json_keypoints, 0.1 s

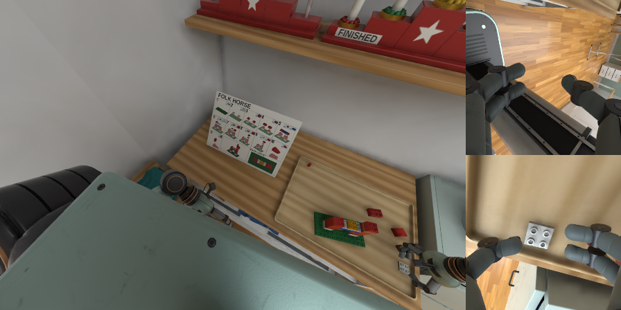R 329 -568 34, 0 0 -100, 96 27 0, 41, tips 0 -30 130, 12 29 131, -12 29 130. L 192 93 131, -10 -72 -68, -3 -68 73, 39, tips 0 29 146, 12 -28 147, -12 -28 147. Base. Camera 115 26 728, 50 21 -84, 39 -92 0
{"right": {"points": [328.6, -568.2, 153.8, 299.2, -576.4, 33.8, 358.4, -560.0, 33.9], "thumb": [0.0, -29.8, 129.9], "index": [11.5, 28.6, 130.8], "middle": [-11.5, 28.9, 130.2]}, "left": {"points": [203.7, 179.7, 213.0, 191.2, 72.5, 152.7, 193.2, 113.1, 109.3], "thumb": [0.0, 29.0, 145.6], "index": [11.5, -27.6, 146.6], "middle": [-11.5, -27.6, 146.6]}, "base": [0.0, 0.0, 0.000]}

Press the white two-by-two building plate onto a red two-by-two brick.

{"right": {"points": [325.7, -573.9, 156.6, 294.9, -575.5, 36.6, 356.8, -572.2, 36.6], "thumb": [0.0, -29.8, 129.8], "index": [11.5, 28.8, 130.9], "middle": [-11.5, 29.0, 130.1]}, "left": {"points": [203.7, 179.8, 212.8, 191.2, 72.6, 152.6, 193.1, 113.0, 109.3], "thumb": [0.0, 28.9, 145.9], "index": [11.5, -28.0, 145.8], "middle": [-11.5, -28.0, 145.8]}, "base": [0.0, -0.1, 0.000]}
